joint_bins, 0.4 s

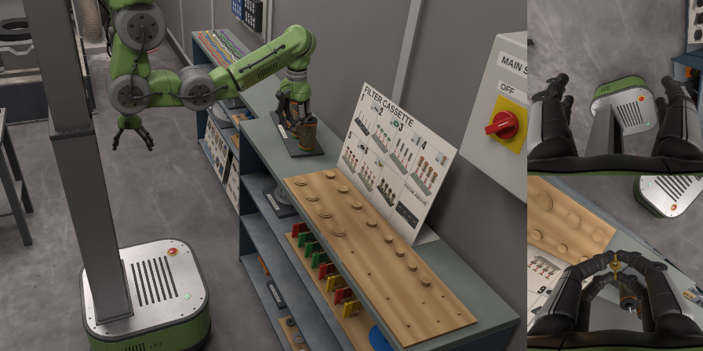R joints 0 -16 87 44 116 153 -8, 495 -192 956, 0 0 -100, -56 83 0, 0, tips 18 -7 146, 18 8 146, -18 7 146, -18 -8 146. L joints 92 -10 -10 98 28 -93 94, 73 435 605, 0 -1 -100, 93 -36 1, 126, tips 18 74 147, 18 -74 147, -18 -74 147, -18 74 147. Torso joints 709. Base. Camera -58 -1309 1622, 32 76 -57, 93 -36 3

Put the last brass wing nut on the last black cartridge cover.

128 128 128 128 128 128 128 0 128 128 128 128 128 128 128 128 128 128 128 128 128 128 128 128 128 128 128 255 128 128 128 128 128 128 128 128 128 128 128 128 128 120 149 128
